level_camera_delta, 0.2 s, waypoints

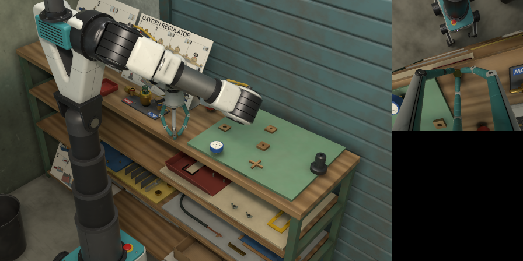R -75 1106 1495, 0 100 0, -2 0 100, 18, tips 0 -16 199, 13 7 199, -14 8 199. Base. Camera 1971, 0 59 81, 100 -1 0

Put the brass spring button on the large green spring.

R498480504500500500485t500507498i490495497m508495497
